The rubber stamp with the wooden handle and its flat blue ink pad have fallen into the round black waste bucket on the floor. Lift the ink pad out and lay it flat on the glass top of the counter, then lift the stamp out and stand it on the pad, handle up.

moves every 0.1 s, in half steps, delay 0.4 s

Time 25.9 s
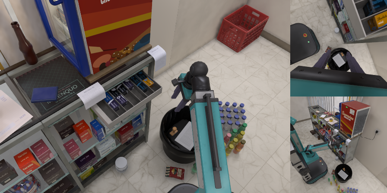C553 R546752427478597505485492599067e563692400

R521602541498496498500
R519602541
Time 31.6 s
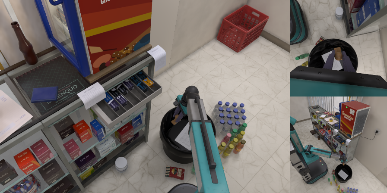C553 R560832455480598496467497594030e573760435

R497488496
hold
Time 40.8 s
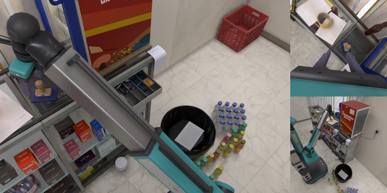C553 R409659382473595514523492597066e445609363

hold
hold
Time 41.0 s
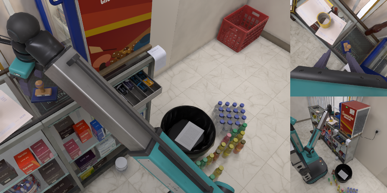C553 R409659382473595514523492597066e445609363

hold
hold
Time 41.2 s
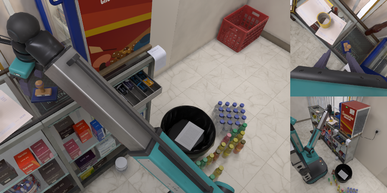C553 R409659382473595514523492597066e445609363

hold
hold
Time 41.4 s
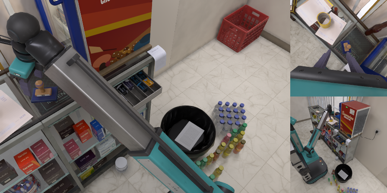C553 R409659382473595514523492597066e445609363

done
